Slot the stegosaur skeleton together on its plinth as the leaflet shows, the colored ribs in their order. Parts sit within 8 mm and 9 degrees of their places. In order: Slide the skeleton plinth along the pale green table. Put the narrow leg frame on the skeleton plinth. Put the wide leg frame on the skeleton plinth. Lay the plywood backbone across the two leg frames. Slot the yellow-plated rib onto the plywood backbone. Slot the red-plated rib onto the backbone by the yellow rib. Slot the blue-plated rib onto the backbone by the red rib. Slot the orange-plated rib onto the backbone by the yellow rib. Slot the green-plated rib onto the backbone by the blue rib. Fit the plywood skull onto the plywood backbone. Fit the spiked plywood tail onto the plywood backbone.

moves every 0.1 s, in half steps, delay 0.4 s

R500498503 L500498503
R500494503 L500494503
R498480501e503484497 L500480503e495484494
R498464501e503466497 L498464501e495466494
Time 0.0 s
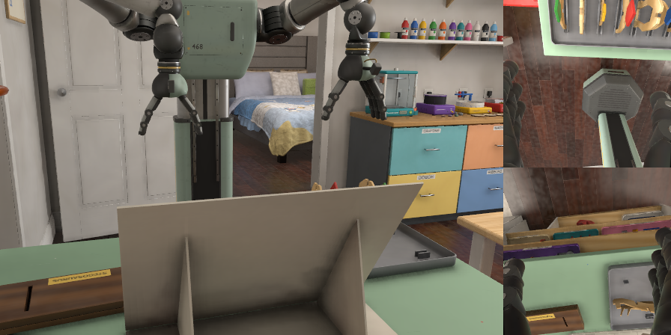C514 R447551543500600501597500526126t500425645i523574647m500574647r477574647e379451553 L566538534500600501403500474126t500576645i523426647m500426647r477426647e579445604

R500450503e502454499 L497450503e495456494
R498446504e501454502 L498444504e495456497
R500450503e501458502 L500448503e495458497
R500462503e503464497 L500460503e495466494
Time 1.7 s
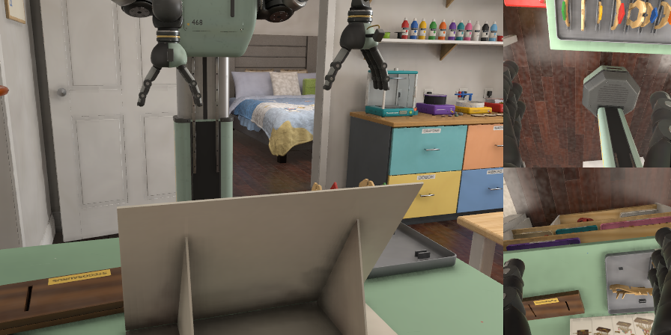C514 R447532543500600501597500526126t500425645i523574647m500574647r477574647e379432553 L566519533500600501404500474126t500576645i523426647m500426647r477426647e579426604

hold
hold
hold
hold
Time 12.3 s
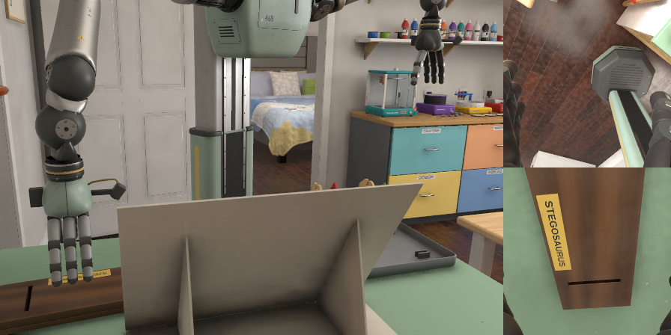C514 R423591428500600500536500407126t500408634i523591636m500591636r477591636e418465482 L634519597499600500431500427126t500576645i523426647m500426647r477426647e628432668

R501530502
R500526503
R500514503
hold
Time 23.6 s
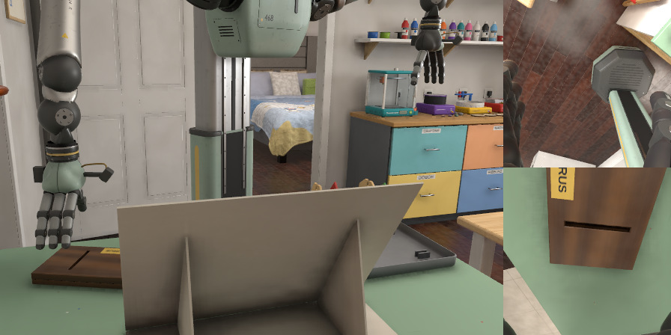C514 R408589460500600500509500400126t500400627i523599631m500598631r477597632e401451499 L634519597499600500431500427126t500576645i523426647m500426647r477426647e628432668

hold
Rt500501501m500501500r500503498
Rt500506506i500502499m500494505r500503499
Rt500515513i500501500m500485511r500501500
Rt500522516i500499501m500477514r500502499
Rt500521514i500500501m500480512r500501500
Ri500501500
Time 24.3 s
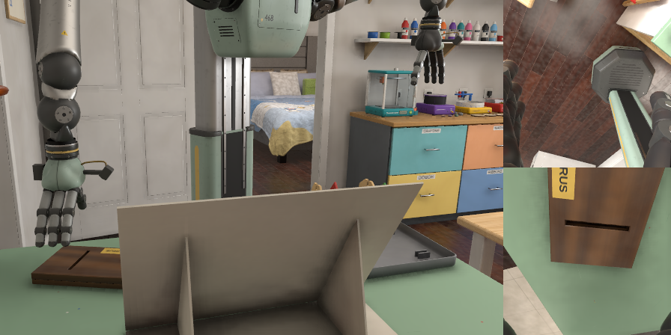C514 R408589460500600500509500400126t500400627i523599631m500599631r477599631e401451499 L634519597499600500431500427126t500576645i523426647m500426647r477426647e628432668

Ri500503498r500501499
Ri500501499
hold
R507496505500498500500t500504500m500496500r500501499
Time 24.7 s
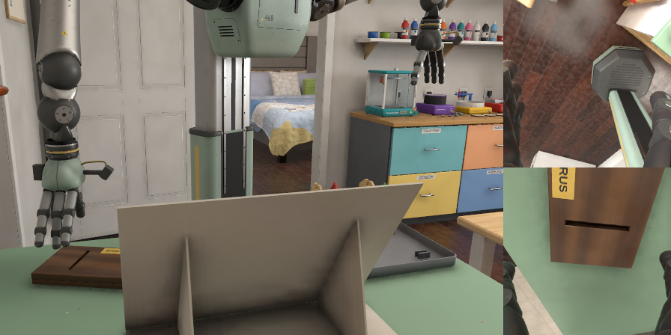C514 R408589460500600500509500400126t500419642i523601630m500578645r477602630e401451499 L634519597499600500431500427126t500576645i523426647m500426647r477426647e628432668

R519490507500494500500t500507500m500493500
R537480513500480500500t500510500m500490500
R555472519500462500500t500511500m500489500
R572466524500450500500t500510499m500489499
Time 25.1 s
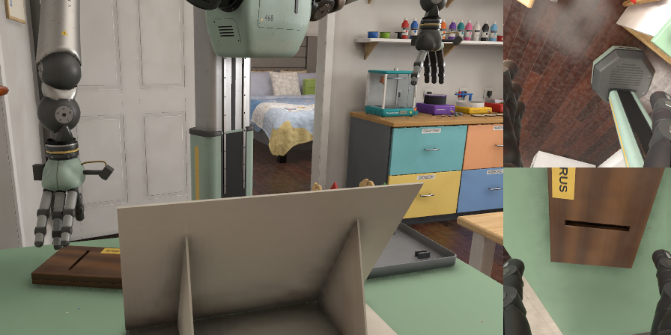C514 R408589460500600500509500400126t500425645i523602629m500574647r477602629e401451499 L634519597499600500431500427126t500576645i523426647m500426647r477426647e628432668

R584462526500442500500t500508499m500490499
R591460528500438500500t500506499m500497499
R592460530500436500500t500506500m500497500
R592460530500436500500t500497501m500495501r500500501e505504493
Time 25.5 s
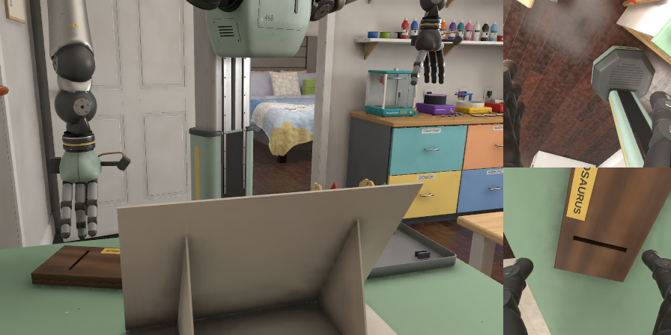C514 R418584463500600500529500404109t500435645i523602629m500562647r477603629e400449500 L634519597499600500431500427126t500576645i523426647m500426647r477426647e628432668

R592462530500438500500t500503502i500496503m500485501r500497503e507512489
R592462530500438500500t500499500i500501500m500498500r500500501e510518484
R588464531501440502500t500504499
R591466528500438500500t500504499r500501499
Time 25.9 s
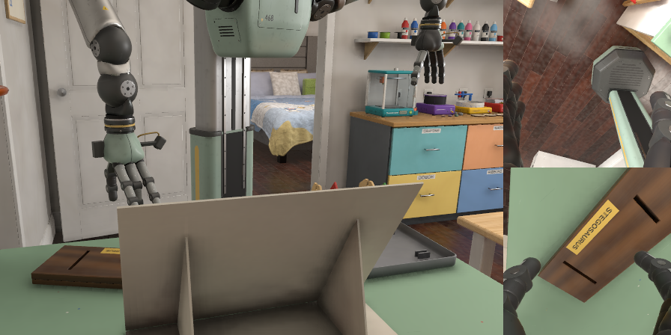C514 R437576469500600500569500428095t500443645i523602629m500555646r477603629e400446501 L634519597499600500431500427126t500576645i523426647m500426647r477426647e628432668

R590468529500438500500
R585470530501438502500r500502498
R585472530501438502500
R584474529500440500500
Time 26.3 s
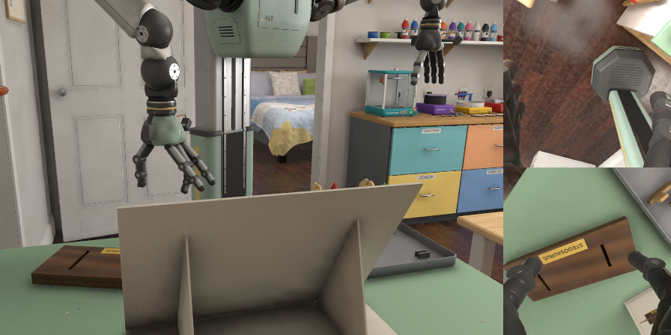C514 R457568476500600500594500467090t500443645i523603629m500550647r477602630e402449498 L634519597499600500431500427126t500576645i523426647m500426647r477426647e628432668

R584476529500440500500
R584478529500438500500
R582482530500438500500
R581484531500438500500e581540453
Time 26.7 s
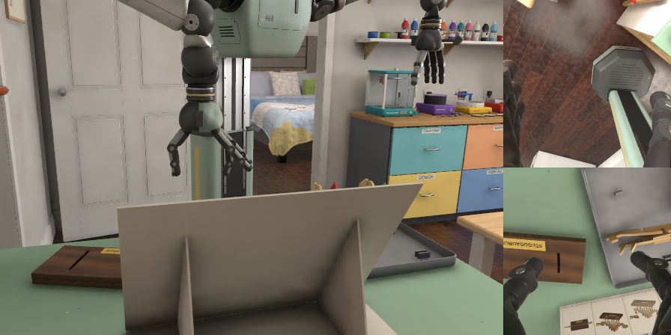C514 R476562482500600500599500514089t500446645i523603629m500552647r477601631e409456489 L634519597499600500431500427126t500576645i523426647m500426647r477426647e628432668

R580486530500438500500e592526454
R581490529500438500500e601510455
R578494528500440500500e603500461
R577496530500438500500e604484465
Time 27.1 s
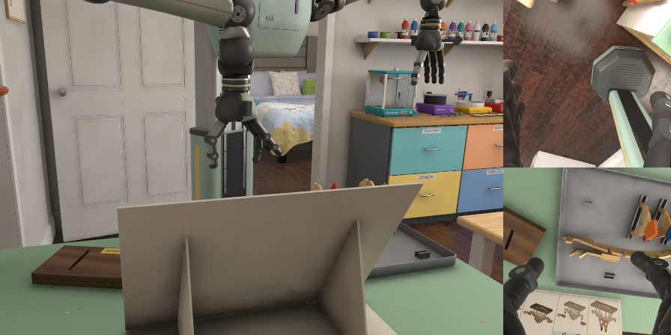C514 R494558488500600500582500557089t500446645i523603629m500552647r477601631e423466479 L634519597499600500431500427126t500576645i523426647m500426647r477426647e628432668

R575500531500436500500e606476471
R572504531500440500500e604466478
R572510531500440500500e608462486
R570514528500438500500e607464494
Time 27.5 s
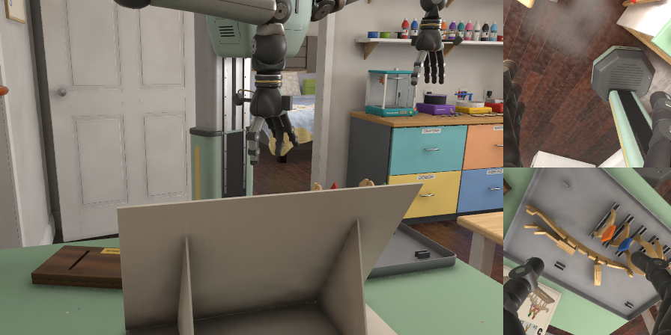C514 R512556494500600500547500588089t500446645i523603629m500552647r477601631e443469470 L634519597499600500431500427126t500576645i523426647m500426647r477426647e628432668

R567520527500438500500e594480500
R557526525500450500500e580500506
R545530523502472499500
R530530514500488497500
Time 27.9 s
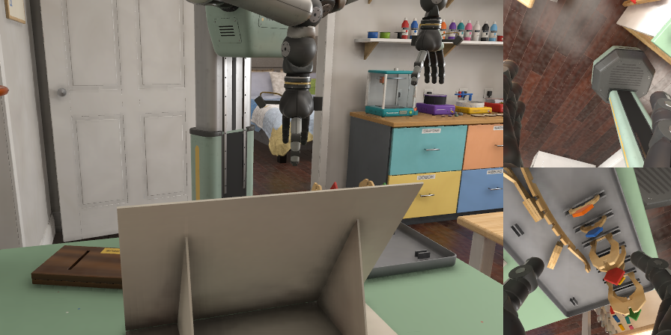C514 R528558501500600500503500600089t500446645i523603629m500552647r477601631e467462465 L634519598499600500431500427126t500576645i523426647m500426647r477426647e628432668

R512526505
R500520503
R498508501500500500500
R497500500
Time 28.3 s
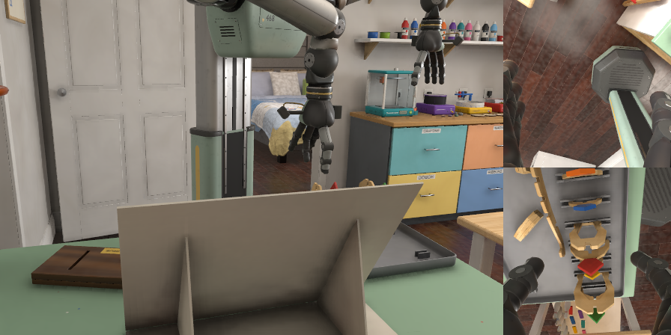C514 R540564506499600501472499596089t500446645i523603629m500552647r477601631e484461467 L634519598499600500431500427126t500576645i523426647m500426647r477426647e628432668

hold
hold
hold
hold
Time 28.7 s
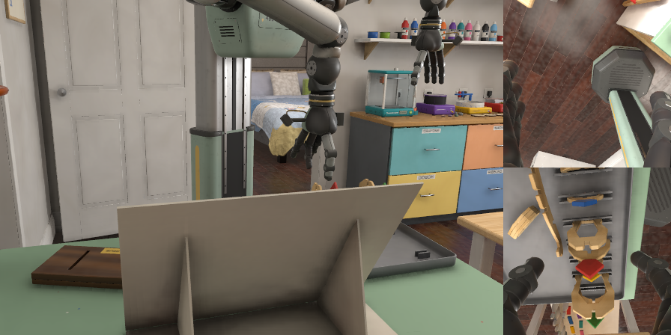C514 R541567506500600500471500596089t500446645i523603629m500552647r477601631e487464467 L634519598499600500431500427126t500576645i523426647m500426647r477426647e628432669

R496500501
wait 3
R498512501t500503500m500496500r500502498
R500524503t500505500m500495500
R498536504502500499500m500495500
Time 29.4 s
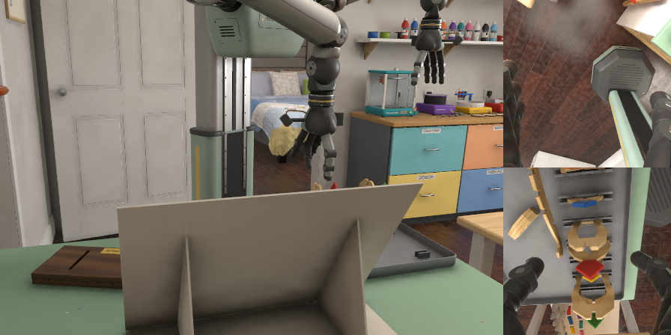C514 R540567506500600500471500596089t500446645i523603629m500552647r477601631e487464467 L634519598499600500431500427126t500576645i523426647m500426647r477426647e628432669

R498542504m500495500
R498540504t500502500m500495500
R498536501t500502500m500495500
R498530501t500503500m500495500
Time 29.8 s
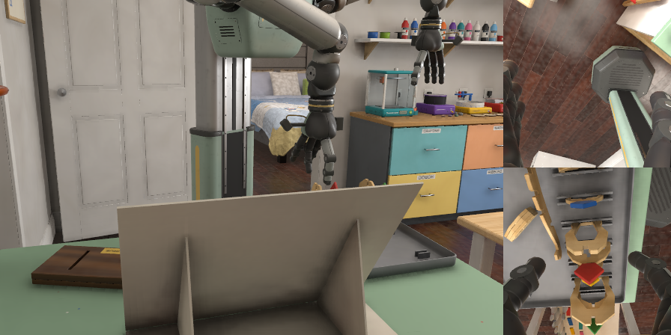C514 R541571506500600500471500596083t500448645i523603629m500549647r477600631e487466467 L634519598499600500431500427126t500576645i523426647m500426647r477426647e628432669

R497524503t500504500m500495500
R497514503t500504500m500495500
Rt500504500m500495500
Rm500495500
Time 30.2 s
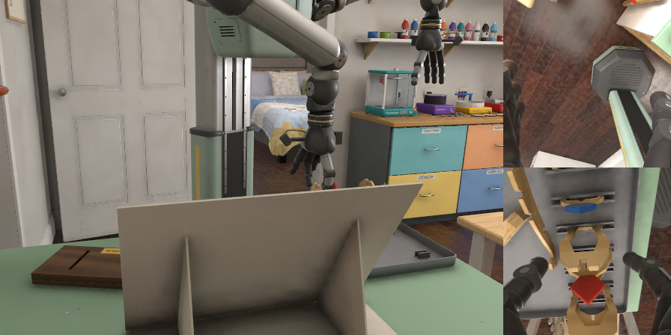C514 R541580507500600501471499596076t500450645i523603629m500544647r477600632e488471468 L634519598499600500431500427126t500576645i523426647m500426647r477426647e628432669

Rt500503500m500495500
Rt500504500m500495500
Rt500505500m500495500
Rt500505500m500495500
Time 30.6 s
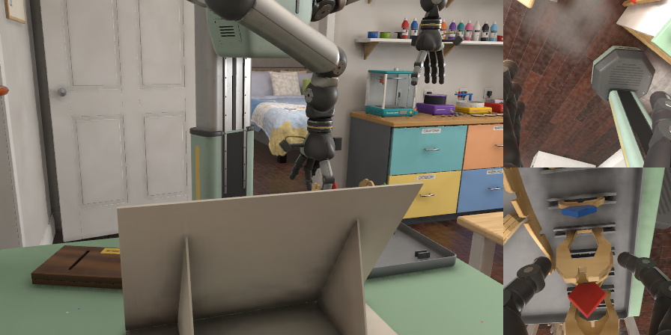C514 R541583507500600501471499596066t500454645i523603629m500538647r477600632e489474469 L634519598499600500431500427126t500576645i523426647m500426647r477426647e628432669

Rt500505500m500495500
Rt500505500m500495500
Rt500501500m500499500
Rt500506499i500497502m500490498r500501499
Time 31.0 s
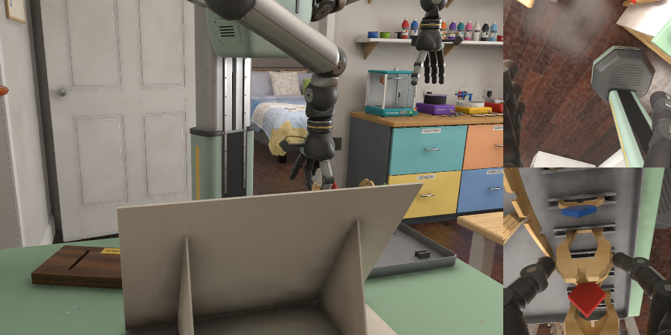C514 R541582507500600501471499596057t500458645i523603629m500533647r477600632e488474469 L634519598499600500431500427126t500576645i523426647m500426647r477426647e628432669

Rt500513498i500494505m500481495r500498501
R497496500t500517497i500494505m500474492r500495504
R497482500i500494505m500476492r500494505
R499466498t500518497i500494505m500475492r500495504
R499452493t500519496i500493505r500497502
R497442487501502502500i500493504r500497502e491458492
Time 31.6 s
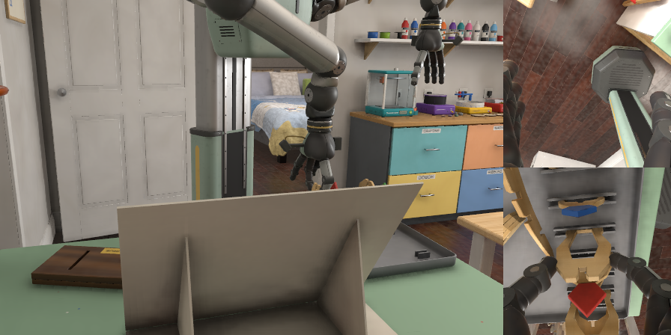C514 R541582507500600501471499596050t500461645i523599631m500529646r477597634e488474469 L634519598499600500431500427126t500576645i523426647m500426647r477426647e628432669

R493428470500508500500i500493504
R486424455500510500500i500493504r500497502
R474426441500514500500i500493504
R459436435500516500500
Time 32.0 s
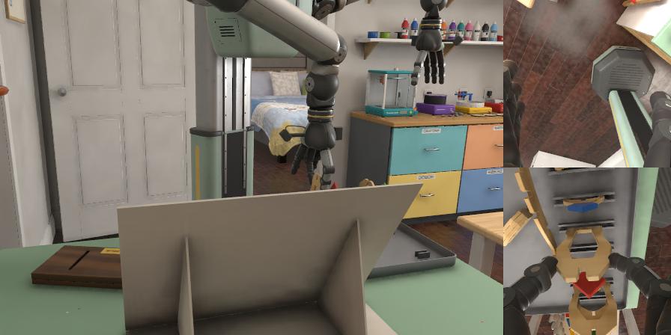C514 R541574506500600501472499596049t500462645i523592637m500529646r477591639e487470468 L634519598499600500431500427126t500576645i523426647m500426647r477426647e628432669

R442452434500516500500t500518497i500493503
R426470434500516500500
R416488440500514500500
R411498444498514501500e406494516
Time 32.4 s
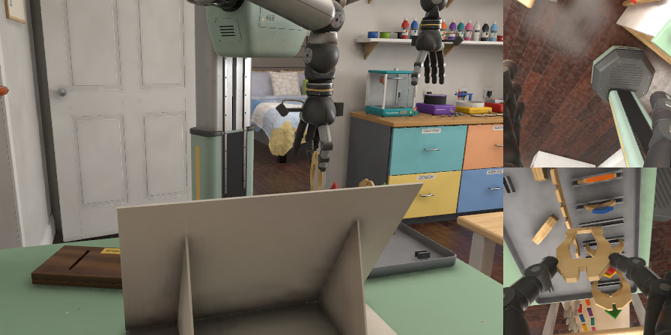C514 R537559495500600501480499598049t500462645i523584642m500529646r477588641e478460466 L634519598499600500431500427126t500576645i523426647m500426647r477426647e628432669

R408506449498512501500
R410512455498510501500
R404518457498510501500
R407518460500510500500
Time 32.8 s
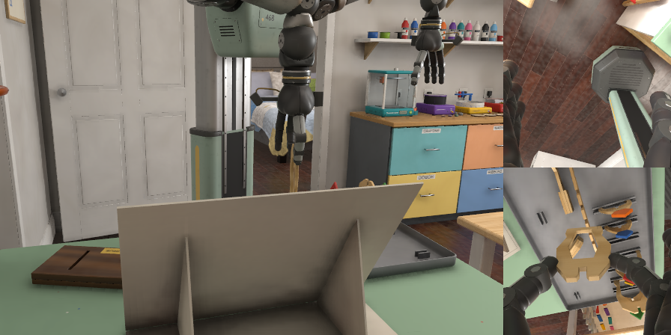C514 R521554481501600501491499600049t500462645i523579644m500529646r477587641e456456466 L634519598499600500431500427126t500576645i523426647m500426647r477426647e628432669

R404520463500510500500
R407522466498508501500
R404524466498508501500
R405524467500506500500
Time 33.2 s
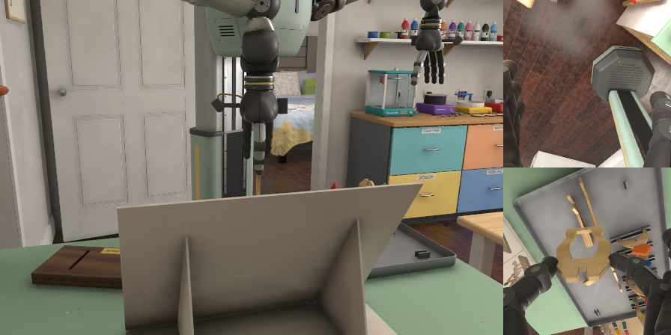C514 R501557471500600501499499600049t500462645i523579644m500529646r477587641e436457472 L634519597499600500431500427126t500576645i523426647m500426647r477426647e628432668

R405524470500506500500
R405526470498506501500
R413524474498506501500e464506538
R421524477e469508531
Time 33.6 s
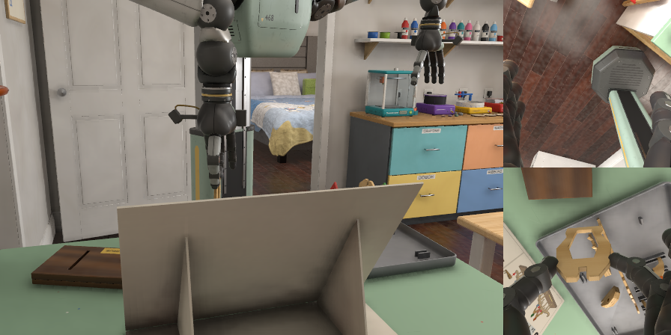C514 R481562463500600500506500600049t500462645i523579644m500529646r477587641e419460481 L634519597499600500431500427126t500576645i523426647m500426647r477426647e628432668

R439522483
R460520489
R481520495
R494520499
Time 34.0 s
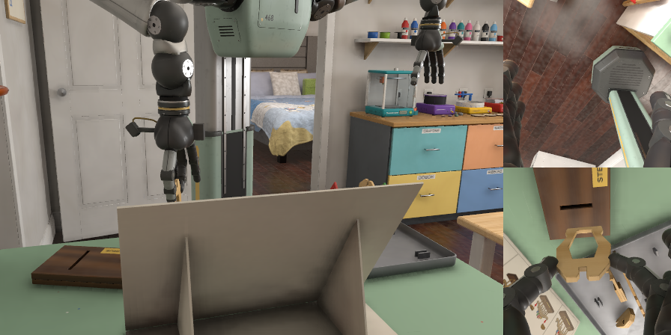C514 R462568456500600501510499600049t500462645i523579644m500529646r477587641e408461490 L634519597499600500431500427126t500576645i523426647m500426647r477426647e628432668

R500512503
R500502503
hold
hold
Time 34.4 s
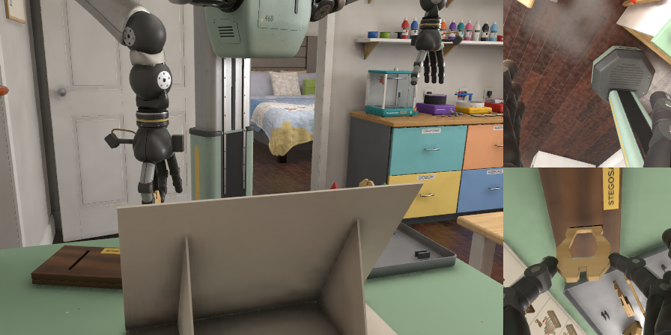C514 R454573454500600500510500600049t500462645i523579644m500529646r477587641e406461493 L634519597499600500431500427126t500576645i523426647m500426647r477426647e628432668

hold
hold
R503498503
hold
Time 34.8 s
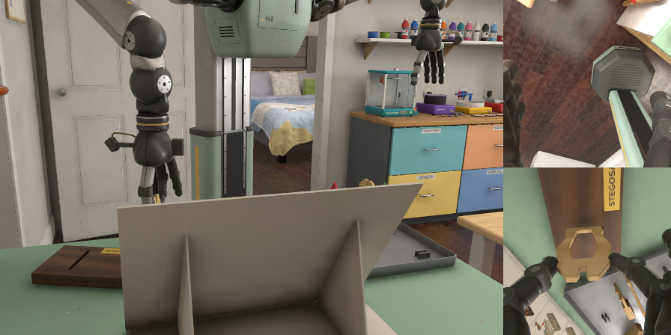C514 R454574454500600500510500600049t500462645i523579644m500529646r477587641e406461493 L634519597499600500431500427126t500576645i523426647m500426647r477426647e628432668

R501498502
hold
hold
R503508503502500499500
R505518506
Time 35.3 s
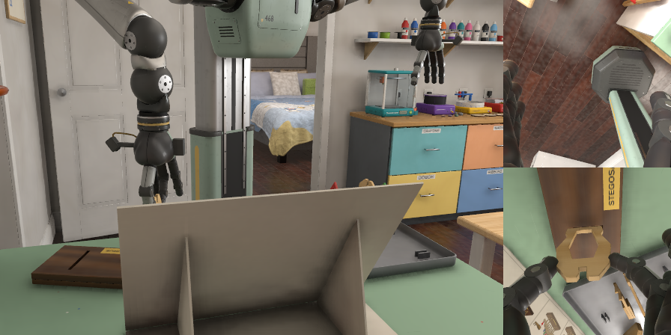C514 R455574454500600500510500600049t500462645i523579644m500529646r477587641e406461492 L634519597499600500431500427126t500576645i523426647m500426647r477426647e628432668

R504522505502500499500
R500520503
R500518503
R500516503
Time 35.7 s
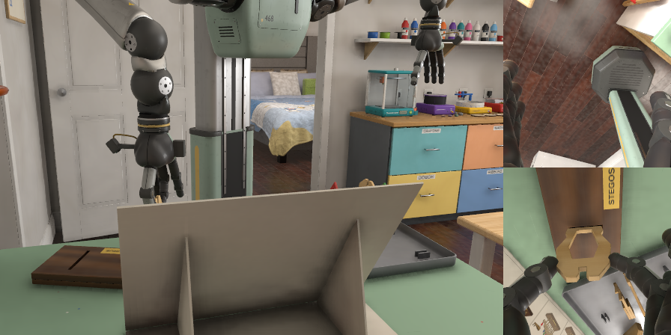C514 R455575454501600501510499600049t500462645i523579644m500529646r477587641e407461492 L634519597499600500431500427126t500576645i523426647m500426647r477426647e628432668

hold
hold
R500500503
hold
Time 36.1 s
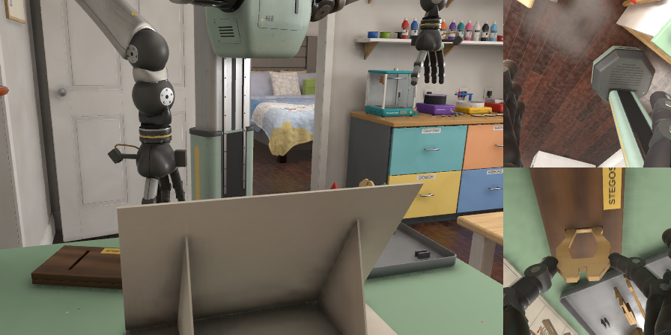C514 R456580454501600501510498599049t500462645i523579644m500529646r477587641e409462490 L634519597499600500431500427126t500576645i523426647m500426647r477426647e628432668

Rt500513498i500499501m500481495
Rt500505500m500493499
R500498503t500499500i500501500m500501500
Ri500500499
R498498501t500499500
Rm500501500
R498494501t500497500i500504499m500503500r500502499
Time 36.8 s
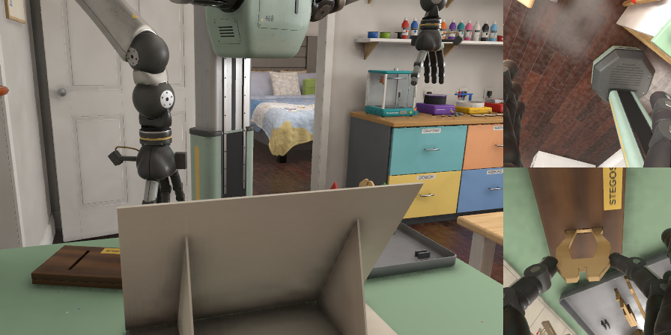C514 R456580454501600501510499599051t500461645i523578645m500530647r477587641e409462489 L634519597499600500431500427126t500576645i523426647m500426647r477426647e628432668

R500480503t500493500i500508497m500510500r500506496
R500468503t500490500i500515492m500513500r500510492
R504466505t500489500i500513492m500514500r500509493
R511466507t500488500i500513492m500513500r500506495
R528466515500496500500t500488500i500509494m500512500r500505496
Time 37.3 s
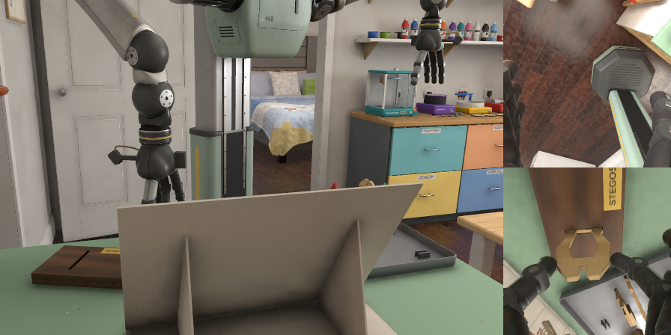C514 R456580454501600501510498599056t500459645i523580643m500532647r477588640e409462489 L634519597499600500431500427126t500576645i523426647m500426647r477426647e628432668

R547468526500492500500t500487500i500508494m500512500r500503497
R569468536500490500500t500488500m500512500r500504496
R582470546500490500500t500488500i500504496m500512500
R586474550500488500500m500509500r500505496
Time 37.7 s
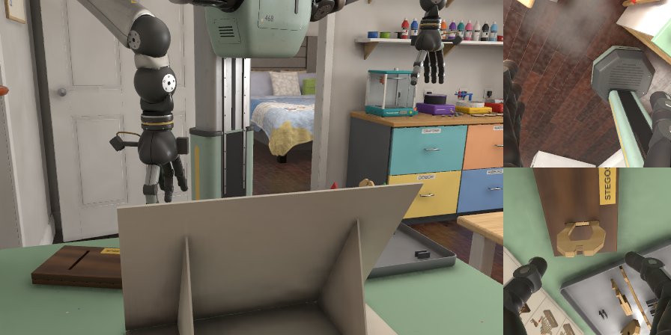C514 R457572455501600501510499600083t500447645i523596634m500548647r477594636e407461492 L634519597499600500431500427126t500576645i523426647m500426647r477426647e628432668

R588480552500488500500
R586484553500490500500t500499499i500504496e561496449
R587486555500490500500t500501499i500504496e574494448
R592488554500488500500r500504497e583492446
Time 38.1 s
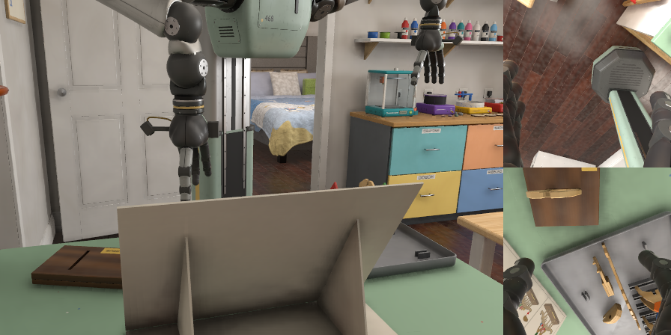C514 R473566463501600501502499600111t500434645i523600631m500562647r477594637e411461488 L634519597499600500431500427126t500576645i523426647m500426647r477426647e628432668

R589494553501488502500t500501500e593496449
R589494551500490500500r500504497e601498455
R590496552502492499500r500504496e606498461
R590496552502492499500e612500469
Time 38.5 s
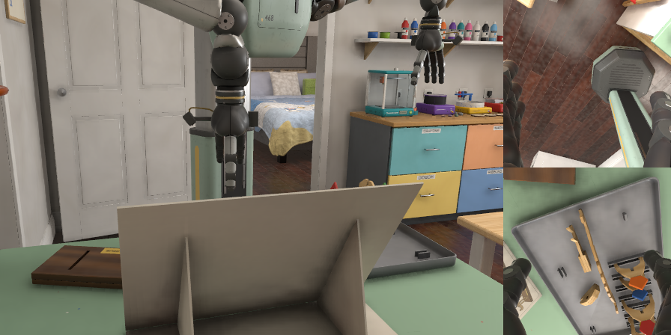C514 R492563475500600501494499600116t500432645i523599632m500566647r477597634e423460478 L634519597499600500431500427126t500576645i523426647m500426647r477426647e628432668

R589496551500490500500r500503497e614498475
R592498551500490500500e615502482
R593500550500492497500e617504494
R593500550502492499500
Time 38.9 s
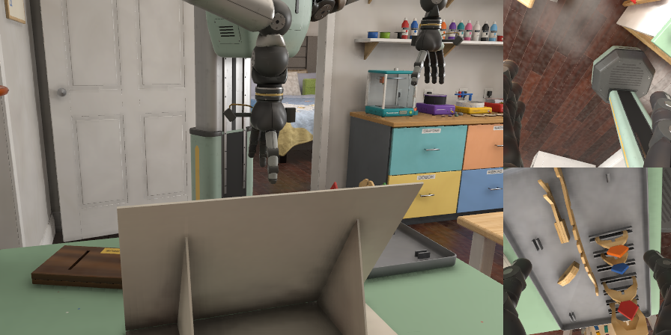C514 R512562486500600501487499599115t500433645i523599632m500566647r477600632e445459469 L634519597499600500431500427126t500576645i523426647m500426647r477426647e628432668

R592498548500492500500r500504496
R591500547500494500500
R590502545500494500500
R592502545499494498500
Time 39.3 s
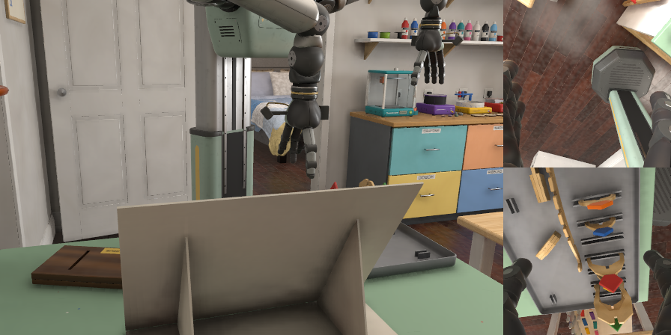C514 R532562497500600501480499598115t500433645i523599632m500566647r477600632e470460465 L634519598499600500431500427126t500576645i523426647m500426647r477426647e628432668

R591502544500494497500e598504536
R587504542502494499500e590504539
R579504536e577508540
R560506528499498498500e559508534
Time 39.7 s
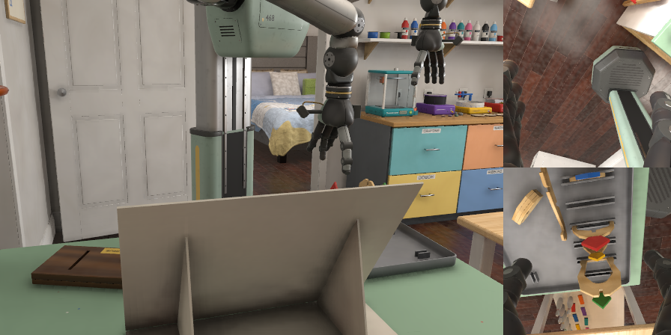C514 R552563507499600501475499597115t500433645i523599632m500566647r477600631e494461469 L634519598499600500431500427126t500576645i523426647m500426647r477426647e628432668

R540508516
R519514507
R505516503
R497512500
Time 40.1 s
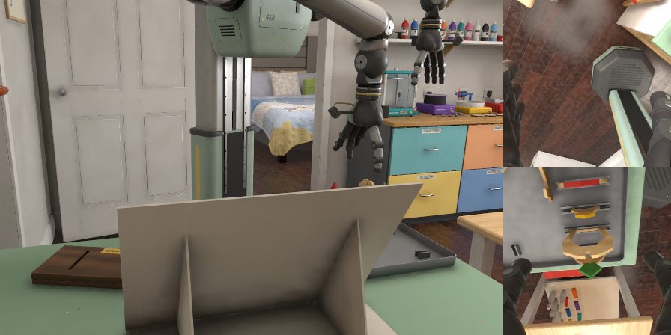C514 R571564516499600502472498596115t500433645i523599632m500566647r477600631e513463477 L634519598499600500431500427126t500576645i523426647m500426647r477426647e628432669

hold
hold
hold
hold
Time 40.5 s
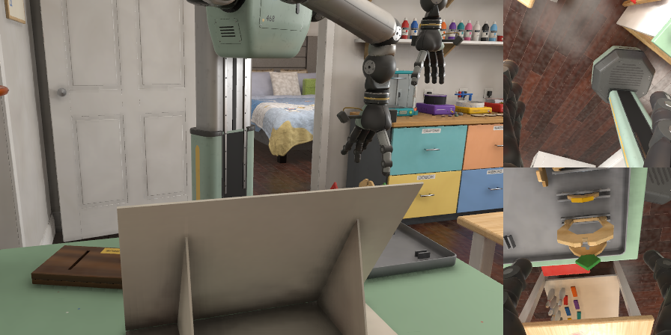C514 R575567517499600501472499596115t500433645i523599632m500566647r477600631e519464481 L634519598499600500431500427126t500576645i523426647m500426647r477426647e628432669

hold
R494498499
hold
R494498499
hold
